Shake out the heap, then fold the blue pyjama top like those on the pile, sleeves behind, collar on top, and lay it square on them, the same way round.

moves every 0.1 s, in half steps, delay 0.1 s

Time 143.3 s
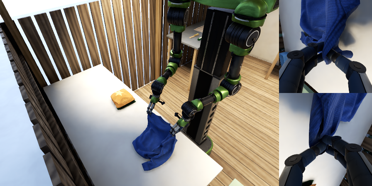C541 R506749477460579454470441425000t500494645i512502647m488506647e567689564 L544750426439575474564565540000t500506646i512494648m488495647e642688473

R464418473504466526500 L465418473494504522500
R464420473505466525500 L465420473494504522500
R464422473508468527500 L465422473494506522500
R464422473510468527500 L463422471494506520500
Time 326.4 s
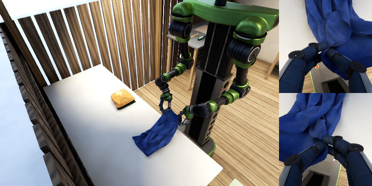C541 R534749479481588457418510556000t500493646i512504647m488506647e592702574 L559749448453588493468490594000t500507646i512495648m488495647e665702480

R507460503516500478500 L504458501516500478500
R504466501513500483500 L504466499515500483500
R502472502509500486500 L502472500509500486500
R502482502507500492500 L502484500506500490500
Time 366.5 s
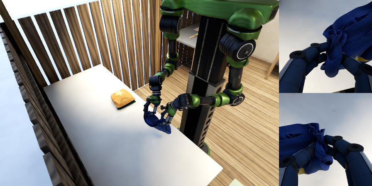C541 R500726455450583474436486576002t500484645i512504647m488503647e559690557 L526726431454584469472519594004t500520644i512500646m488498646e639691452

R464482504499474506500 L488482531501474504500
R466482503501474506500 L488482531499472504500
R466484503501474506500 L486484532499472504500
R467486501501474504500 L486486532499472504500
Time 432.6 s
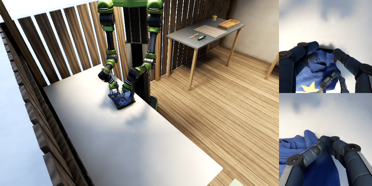C541 R434755527516572432412479457000t500495646i512498645m488507649e418720643 L463741510495600495419493442027t500523645i512479646m488479647e513713598

R493478514478490472500
R493478514476488473500
R495480513476488473500
R495482513476488473500
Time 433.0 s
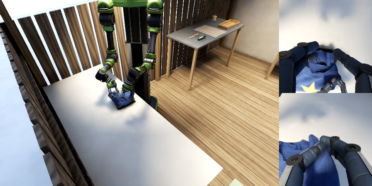C541 R433751528530560426412487454000t500495646i512498645m488507649e418720647 L463741509495600496419493442027t500523645i512479646m488479647e513713598

R495482513478488472500
R494484511478488474500
R494486511481488478500
R496488509484490481500
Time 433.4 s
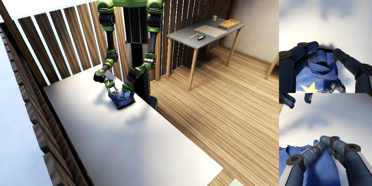C541 R433748530543545422414494449000t500495646i512498645m488507649e417720648 L463741510495600495419493442027t500523645i512479646m488479647e513713598

R497490507486492485500
hold
hold
R501498504
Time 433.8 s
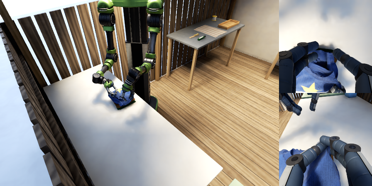C541 R432747531550535421416497446000t500495646i512498645m488507649e416720648 L463741509495600495419493442027t500523645i512479646m488479647e513713598

hold
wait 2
R502502498
R505506493
R506510489
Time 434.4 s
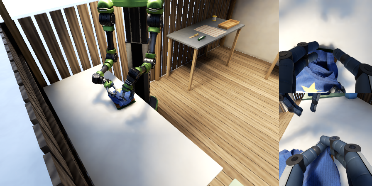C541 R432747531551534421416498445000t500495646i512498645m488507649e416720648 L463741510495600495419493442027t500523645i512479646m488479647e513713598

R507516486
R507520486
R508526488502500502500
R506528490505500503500
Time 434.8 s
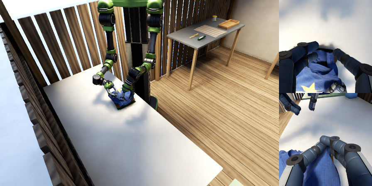C541 R433749529551534421416498445000t500495646i512498645m488507649e416720646 L463741509495600495419493442027t500523645i512479646m488479647e513713598

R505530495505500505500
R503528497507500505500
R502528500507500505500
R502524500507500505500
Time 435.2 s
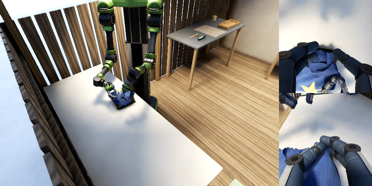C541 R434753528550536422416498445000t500495646i512498645m488507649e416720644 L463741509495600495419493442027t500523645i512479646m488479647e513713598

R502520502
R502512502503500503500
R500506502
hold
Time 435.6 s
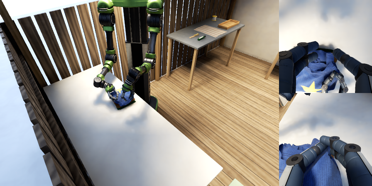C541 R434757527550540423416498445000t500495646i512498645m488507649e415720643 L463741509495600495419493442027t500523645i512479646m488479647e513713598

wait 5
Rt500521487i500489493m500479489
Rt500504495i500505499m500495495
Rt500487499i500516501m500512498
Rt500483500i500520501m500517499
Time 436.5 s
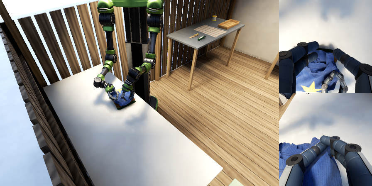C541 R434758527549540423416497445000t500495645i512500645m488507648e415720643 L463741509495600495419493442027t500523645i512479646m488479647e513713598

Rt500479501m500520499
Rt500487501i500514501m500511500
Rt500494500m500504500
Rt500499500
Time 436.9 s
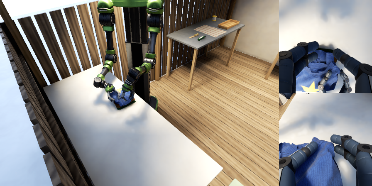C541 R434758527549540423416497445030t500475645i512519646m488525646e415720643 L463741509495600495419493442027t500523645i512479646m488479647e513713598

hold
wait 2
R500490502
R499480504502500502500
R499466506503502505500
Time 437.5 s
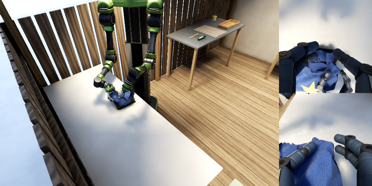C541 R434757527549540423416497445034t500474645i512524647m488525646e415720643 L463741509495600495419493442027t500523645i512479646m488479647e513713598

R498456511506504507500
R499454515510506508500
R497456515512506508500
R499468513509506504500
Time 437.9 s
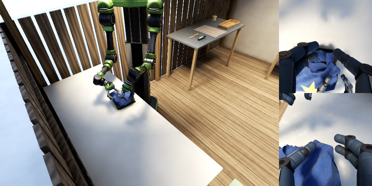C541 R433752528547544423416496447034t500474645i512524647m488525646e416720645 L463741509495600496419493442027t500523645i512479646m488479647e513713598

hold
hold
hold
hold
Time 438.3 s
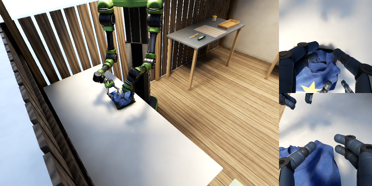C541 R433748530544548424414497449034t500474645i512524647m488525646e417720647 L463741510495600495419493442027t500523645i512479646m488479647e513713598

R500490508508504500500t500496500i500505500m500504500 Lt500504500i500495500m500496500
R499480516515510501500t500487500i500513500m500513500 Lt500512500i500487500m500487500
R500474527522514499500t500479500i500521500m500521500 Lt500520500i500479500m500479500
R501472533524516499500t500475500i500526500m500526500 Lt500525500i500475500m500474500
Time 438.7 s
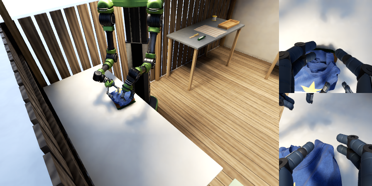C541 R433747531542552425413499451048t500467645i512532647m488532647e417720647 L463741509495600496419493442041t500530646i512472646m488472647e513713598

R502474538526516498500t500474500i500527500m500527500 Lt500527500i500473500m500473499
R505476542526516498500t500474500i500527500m500527500 Lt500527500i500474500m500473499
R506478546526516498500t500482501i500518500m500518500 Lt500525499i500478500m500479500
R507480550526516498500i500511500m500511500 Lt500516499i500487500
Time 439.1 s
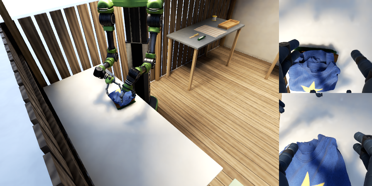C541 R433744536536560429409505458105t500438646i512561648m488561648e418721651 L463741510495600496419493442098t500558646i512444647m488443647e513713598

R507486552524514499500t500493499i500506499m500506499 Lt500509499i500490499m500490499
R507488550522514499500t500496499 Lt500503500
R507494543518510498500
R506496536514508499500m500501500 Lm500499500
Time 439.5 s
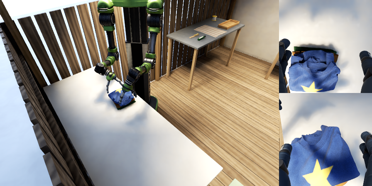C541 R434741544531570436406511468126t500426646i512573647m488573647e420721656 L463741510495600496419493442126t500575645i512427646m488427646e513713598

R505498523510506500500i500501500
hold
R501498506502502500500
R500498502
